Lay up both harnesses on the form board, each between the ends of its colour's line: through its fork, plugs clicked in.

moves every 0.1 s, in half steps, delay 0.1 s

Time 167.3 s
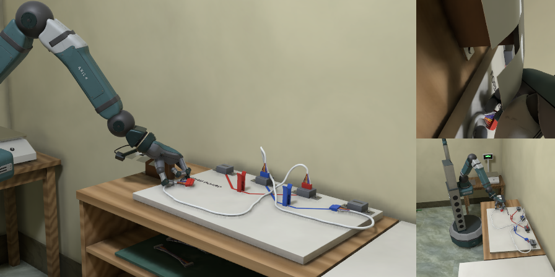C514 R484621607540577450578500562012t517527607i518565608m506543575e387509614

Rt501503499i500495500
Rt501504499i500495500
Rt501504500i501495500
Rt501504500i501495500
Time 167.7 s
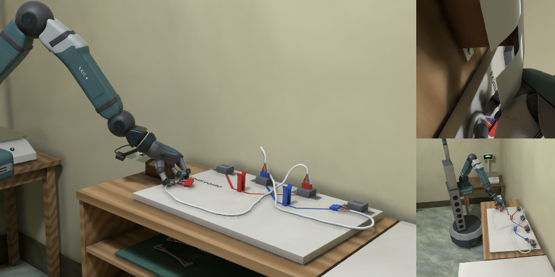C514 R484621607540577450578500562006t517530606i518559608m506543575e387509614

Rt500504500i500495500
Rt500504500i500495500
Rt500504500i500495500
Rt500499500i500498500
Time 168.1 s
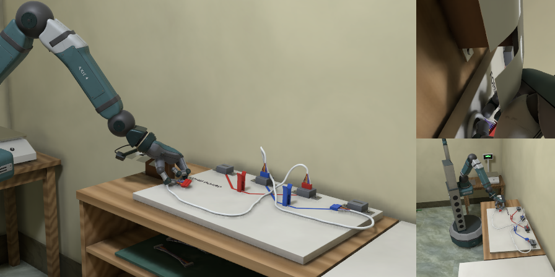C514 R484620607540577450578500562000t517534607i519555608m506543575e387509614

Rt501502499i501498499m500500499
Rt501505497i501495497m500500497
R498504495t501507497i501494497
Rm500500497
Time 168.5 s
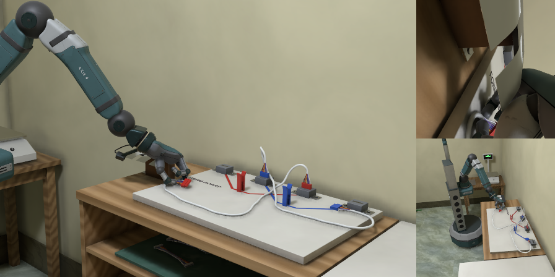C514 R484620607540577450578500562000t518534607i519554608m506543573e387509614

R497504496i501494497m500500497
Rm500500497
Rm500500497
hold
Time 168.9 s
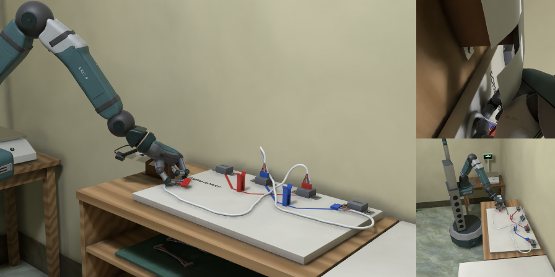C514 R484620607540577450578500562000t517535607i519554608m507543569e387509614

Rm500500497
hold
Rm500500497
hold
hold
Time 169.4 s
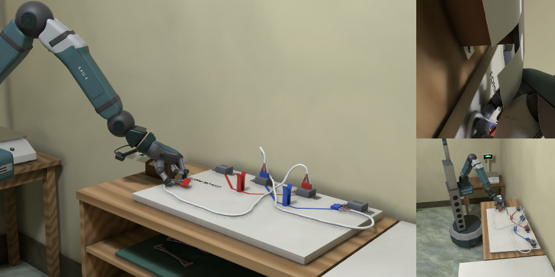C514 R484620607540577450578500562000t517535607i519554608m507544565e387509614

R506500496505504509500m500501498
R512496493511510519500
R516494490516516528500t501505497m500501499
R515494492519520534500t501504498i501496498
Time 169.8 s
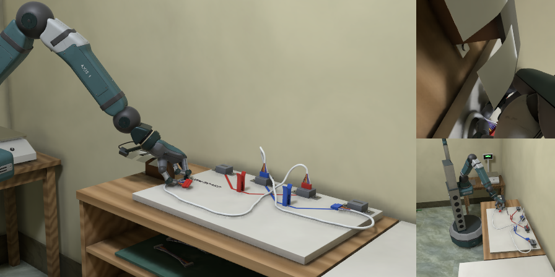C514 R485620606530583452581504558000t518535607i519553608m507544563e387510614

R517496493519524538500t500503499m500500502
R517498493518526540500i500497499m500500503
R515498492517526539500i500497499
R515498492515528538500
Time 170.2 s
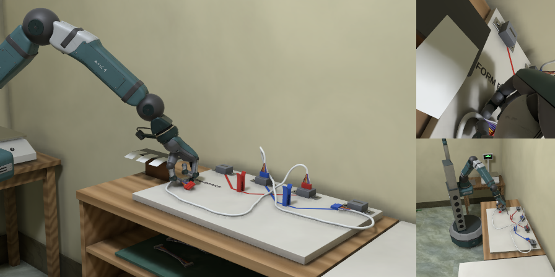C514 R487620605501592461587518547000t518534607i519553608m507544565e392514613

R518498491513530537500
R518500491512530539500
R517500493510530538500
R515500492508528535500t500504498m500499501
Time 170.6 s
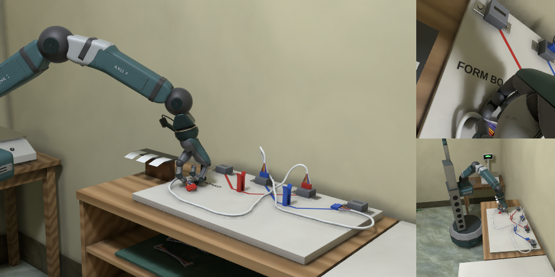C514 R490620603464590476586542529000t518534607i519553608m507545566e402525611

R508500493505518522500t500502498i500500499m500500502
R502502496502506510500t500499500i499506500m500501504
Rt500497499i499510500m500500505
Ri499510501
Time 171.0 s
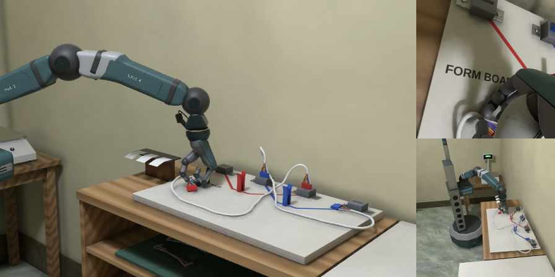C514 R491619602449585483582553521001t518534607i519554607m507545569e409537609

Ri498511502
Ri498510502m499500502
Ri498510502
Ri498510503m500500502
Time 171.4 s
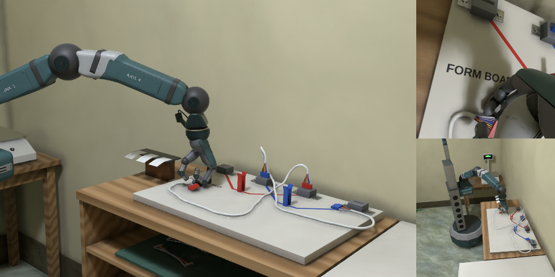C514 R491619602450585483582553521006t517531606i518559605m506544572e409536609

Ri498510504
Ri498510504
Rm500500501
Ri498509504
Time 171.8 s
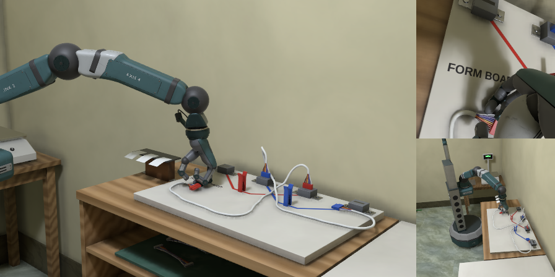C514 R491618602450585483583552521007t517531606i518562606m506544574e409536609

R501508498t500495500i498515503
R504496500500494496500t499488501i497523501
R506482501498490486500i497524500
R504476500494480471500t499494500i498517499
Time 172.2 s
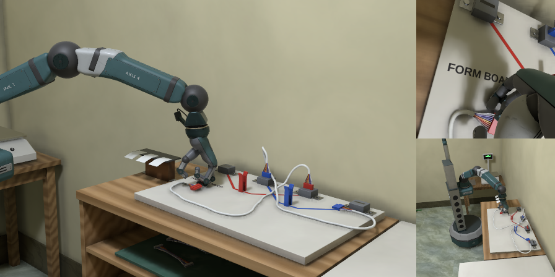C514 R492617603453587482584550522022t517523607i516577608m506544574e408535609

R500472496489472455500i500501500
R496480494486470447500i501491500
R497492492480470444500i501489500
R497498492479472443500i501492500
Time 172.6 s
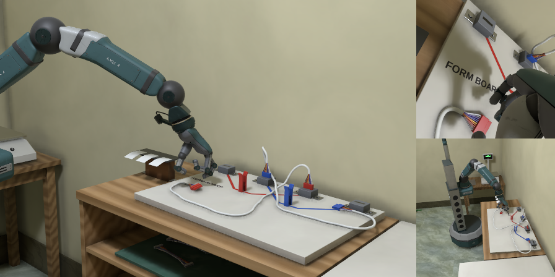C514 R493613601483594470590527534029t516520606i515583608m506544574e397519611

R495498491478476445500
R496498494483484463500
Ri500499500
hold
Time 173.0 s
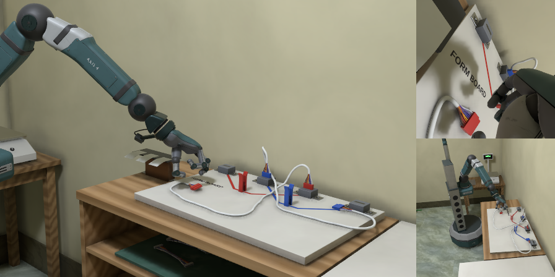C514 R494613599523587456588501548025t516520606i516575608m506544574e388511611

R502500501
R502500501501500498500t500502500i500498500
R502508496495498487500t500501500i500497499m500500499
R504518491492496471500t500501500i500498500m500499500
R507522490492496467500i500498500
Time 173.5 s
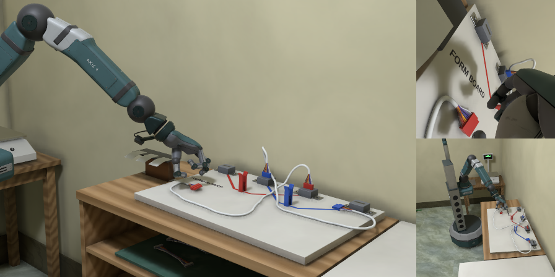C514 R494613599528585455587497549023t516521606i517573608m506544574e388511611

R506524492492498471500i500501500
R503526495493498481500i500501500
R501524498
R500516500m500501500
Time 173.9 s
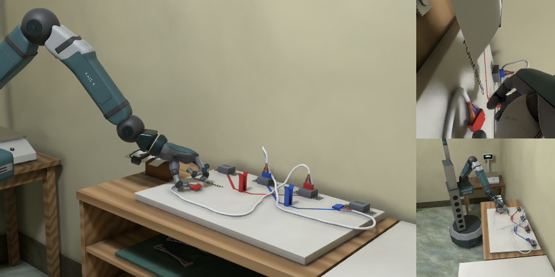C514 R496618597545575451584483551021t516521606i517572608m506543574e392514610

hold
hold
Rt501505500i500495500
R500500500
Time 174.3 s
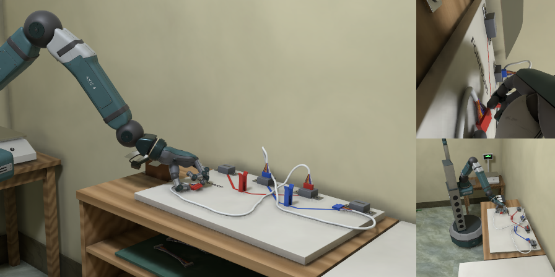C514 R496620597545574451584483551022t516521606i517572608m506544574e393515610

Ri500495500
Ri501495500
Ri501495500
Rt500497500i500499500
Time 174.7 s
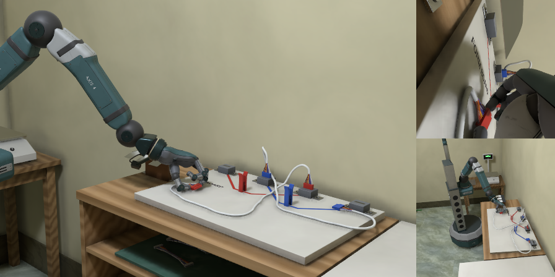C514 R496620597545575451584483551015t517526606i517567608m506544574e393515610

Rt500500499i500499499m500500499
Rt500503499i500497498m500500497
Rt500503499
Rt501504499i501495498m500500497
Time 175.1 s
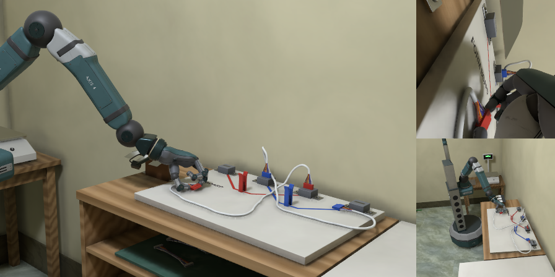C514 R496620597545575451584483551015t517525606i517566608m506544574e393515610

Rm500500497
Rm500500497
Rt500503499m500500497
R502500501498498508500m500500497
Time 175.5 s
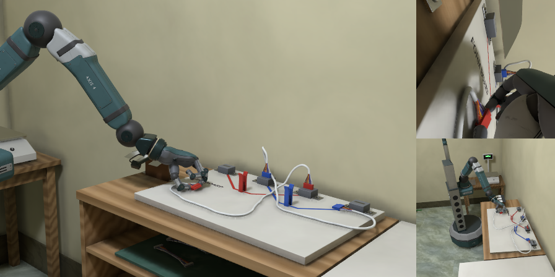C514 R496620597545575451584483551013t517527606i518566608m506544569e393515610

R504500500497496525500
R504500500491492529500m500500497
R504502500481486511500
R504504502481484498500i501495498m500500497
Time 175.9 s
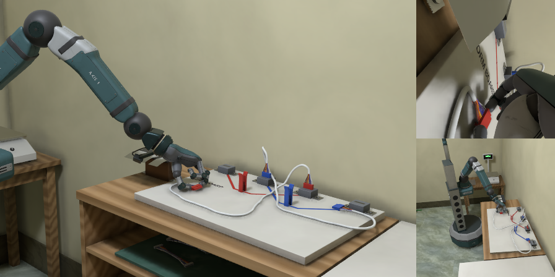C514 R497620597537578449583498556013t517527607i518566608m506544565e393515611

R502504501488492497500
hold
hold
R500504500
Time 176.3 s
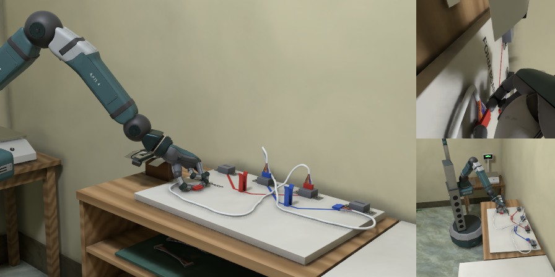C514 R497620597541573446580500561013t517527606i518566608m507544563e393515611

R500506500t499502499i500495499m500501500
R500508500500500500500t500501499i500496499m500501501
R500508500m500500502
Rt501500500m500499503
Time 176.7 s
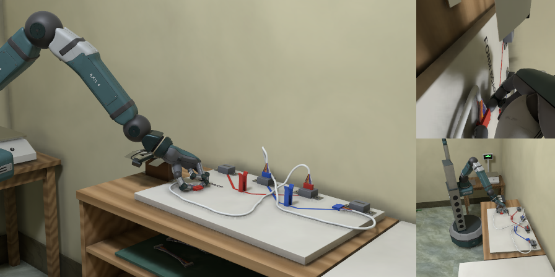C514 R497620597541573446580500561013t517527606i517566608m506545563e394516611

Ri501497499m500499503
Rm500500503
hold
R500506500t500502499i500495498m500500502
R500500500t501510496i502488495
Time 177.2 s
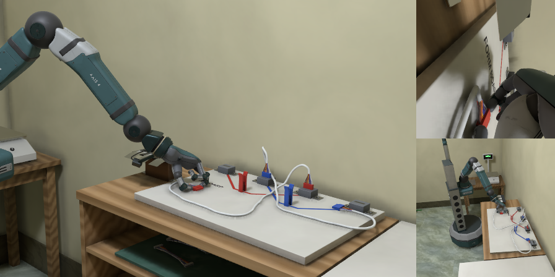C514 R497621597541573446580500561013t517527606i518566608m506544567e394516611

R499492502t502518492i504480490m500500499
R500482500t503523488i505476485m500500497
R501476498t502524488
R501472498t502525487i505475484m500500497
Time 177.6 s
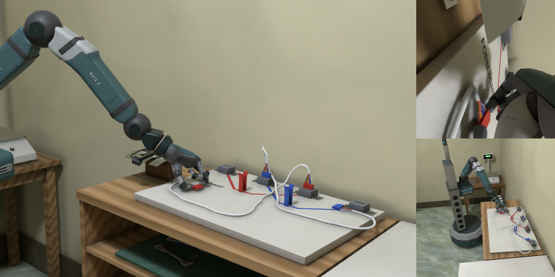C514 R497620597541573446579500561013t517527607i517565608m506544568e393515611

R500470500
R498480499m500501498
hold
hold
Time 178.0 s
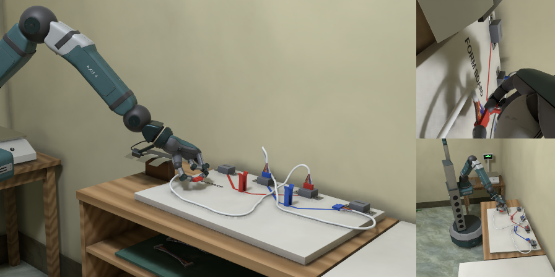C514 R497613597541573446580500561013t518527607i519565609m507544564e390512611

hold
R500516500
R500532500
R502534501
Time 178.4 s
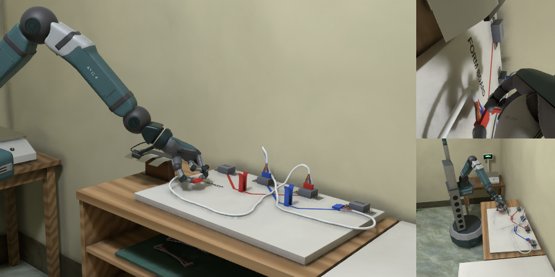C514 R497616597541573446580500561013t518527607i519565609m506545563e391513611

R500524500
hold
hold
hold
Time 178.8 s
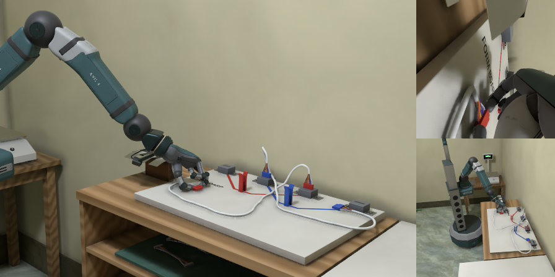C514 R497620597541573446580500561013t518527607i519565609m506545563e393515611

R500506500496498498500t501522488i503478487m500500499
R500508500495496496500t501518491i503482490m500501498
R499508502494496495500t500514493i501485492
R496514503493494497500t500509496i497489495
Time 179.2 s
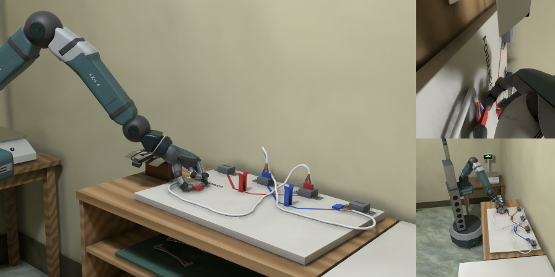C514 R498619597544571445579499562013t517527607i525564609m506546562e393515611

R496518503494496499500t502506497i495492496
R501510498496498498500t502505497i500493497
R500508496t502503498i501494498m500499501
Rm500499502
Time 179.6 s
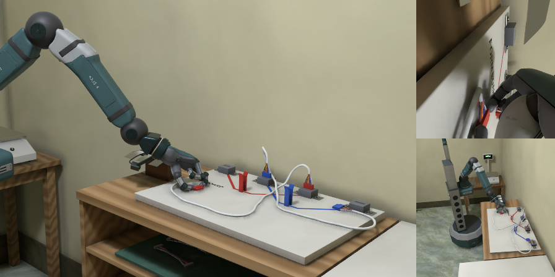C514 R497620597547568444577499564014t517527607i517566609m506546562e394516611

Rt501501499i501495498m500499503
Rt501508497i502489495m500499504
Rt502516493i504481490
R501504498t503525487i505474484m500500501
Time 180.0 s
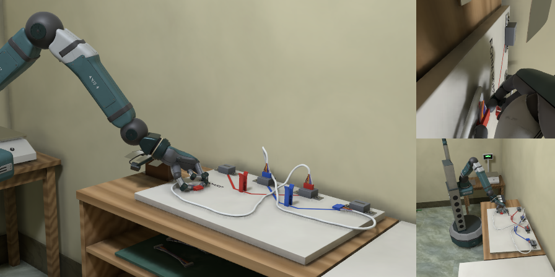C514 R497620597547568444577499564013t517527606i517566608m506544565e394516611

R498506499m500500498
hold
R498504499i503475484m500501498
hold
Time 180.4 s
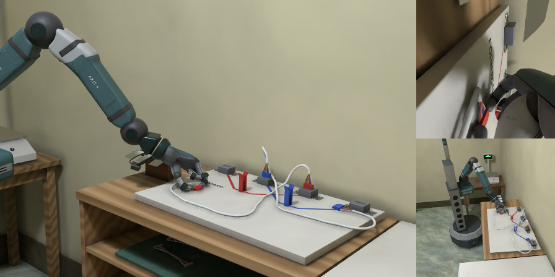C514 R497620597547568444577499564013t517527607i519565608m507544564e394516611

hold
hold
hold
hold
R500494500501500503500
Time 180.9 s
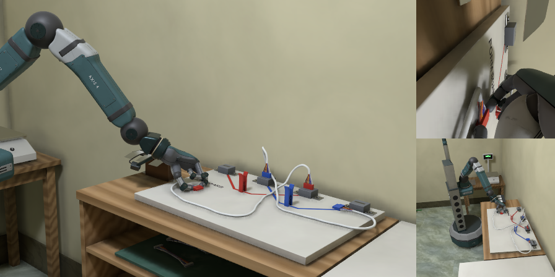C514 R497620597547568444577500564013t517527607i518565609m506545563e394516611

R500488500503502508500
R502486501507504521500
R502490501513508537500
R503492499516512545500
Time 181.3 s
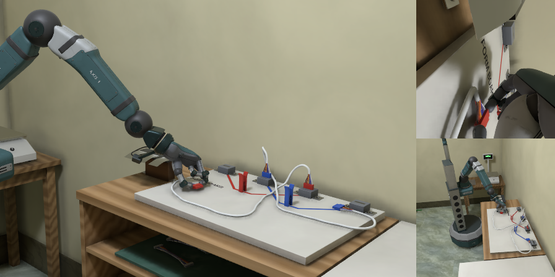C514 R497618597537575445578506562013t518527607i518565609m506545563e393515611

R503494499515512547500
R502496501512512544500
R500498500510512538500
hold
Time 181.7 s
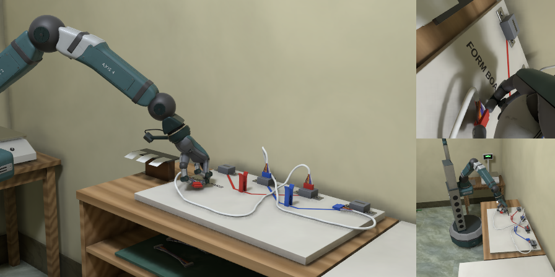C514 R496618597509587451578524557013t518527608i518565609m506545563e396518611

R498500499500500496500
R497500501494496471500
R497502501492492456500
R497504501490492453500
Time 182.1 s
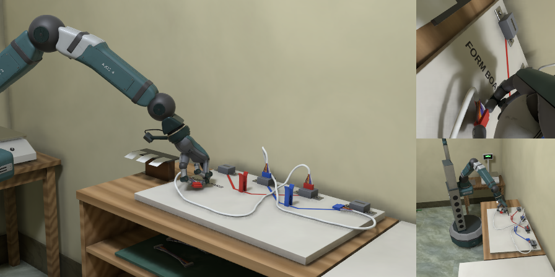C514 R496618597513586451580520557013t518527608i518565609m506545563e396518610

R497506501490492453500
R497510501492494467500
R497512501495496482500t502520490i504480489m500500499
R500508500497498492500t500507497i501493497m500500499
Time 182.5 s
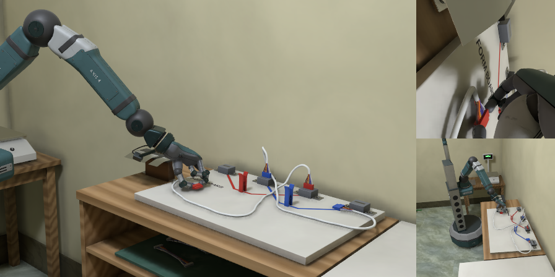C514 R497619597538576447580501560013t518527608i518565609m506545563e393515611

Rt500499500i501501500m500500501
Rt499497500i500503500m500500501
Rt499494500i500505500
Ri499506499m500499504
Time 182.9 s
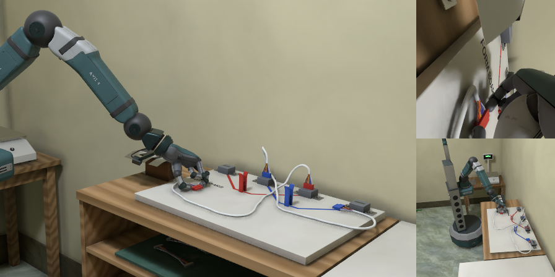C514 R497620597540574446580500560016t518525608i518567609m506545564e393515611

Rt499499499i499504499m500498507
Ri499501499m500498508
Rm500500506
Ri500499500
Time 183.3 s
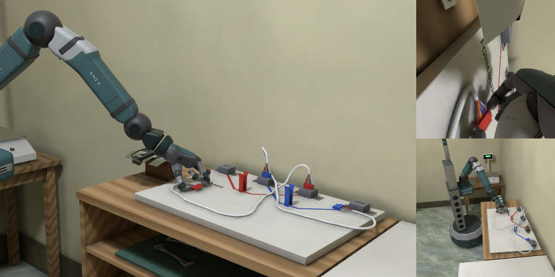C514 R497620597540574446580500560020t517522607i517571608m506543571e393515611

hold
Rt500501500m500500501
hold
R500500500502500496500
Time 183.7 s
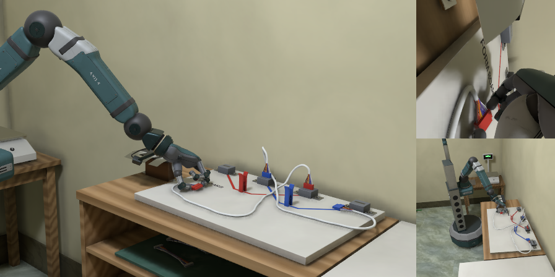C514 R497620597540574446580500560020t517523607i517571608m506544573e393515611

R499500497502502479500
R497498496503504461500
R496502498501504470500
R498506499t501505500i501495500
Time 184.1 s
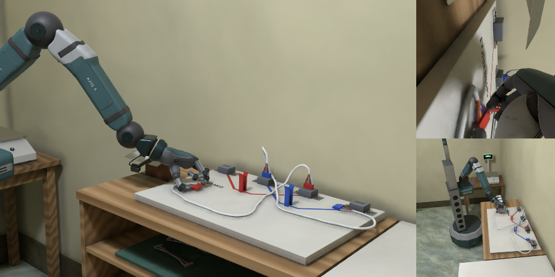C514 R497619597551567446580485558019t517523607i517570608m506544574e394516611

R500504500499500497500
Rt501504500i500495500
Rt501498500i500499500
Rt500500499i500498499m500500499
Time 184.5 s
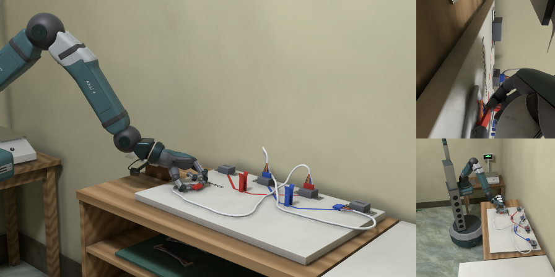C514 R497620597553565446579483558014t516526607i517567608m506544574e395517611

Rt501502499i501496498m500500497
hold
Rt502503500i501496499m500500497
Rt501503499m500500497
Ri500495498m500500497
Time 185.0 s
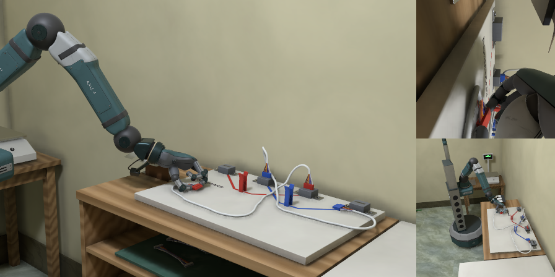C514 R497620597553565446579483558013t516527606i518566608m506544571e395517611

Rm500500497
R500502500499500502500m500500497
R502502501498498513500t501502499i501496498m500500497
R502502501495496524500t501501500
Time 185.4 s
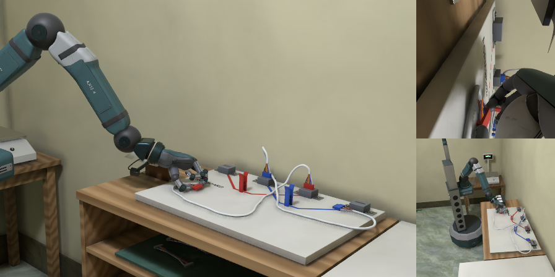C514 R497620597553566446579484559013t516527606i517566608m507544567e395517611

R500504500495496524500m500501499
R500504500496496518500t501500500i501497499m500500501
R500506500497498510500i500497499m500500502
R500508500
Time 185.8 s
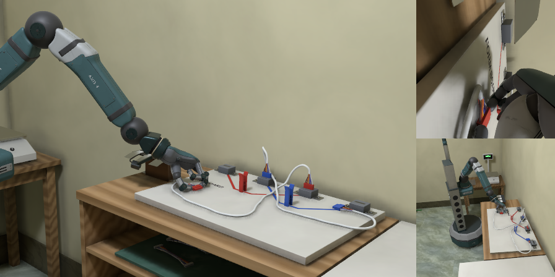C514 R497620597544571445579498561013t517527606i518566608m507544565e394516611

Rm500500502
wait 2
Rt501506498i502492497
Rt502515494i503484492
Rt503523489i505477486m500500498
Rt503524489m500500497
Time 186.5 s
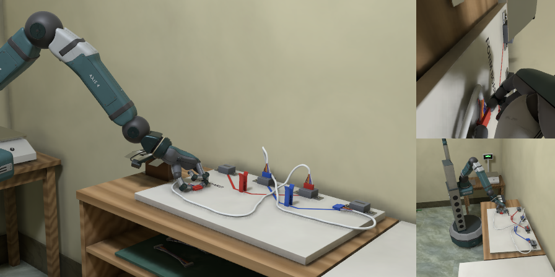C514 R497621597543572445579499561013t517527606i517566607m506544568e394516611

Rt503524488i505476485
Rm500500497
Rm500501498
Ri505476486m500501498
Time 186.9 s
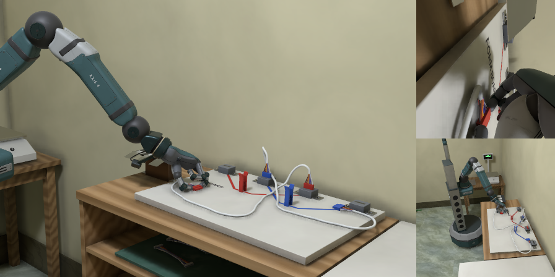C514 R497621597543572445579499561013t517527606i518566607m507544565e394516611

R498506499
R498498499
R498490499
R500480500t503523488i505477486
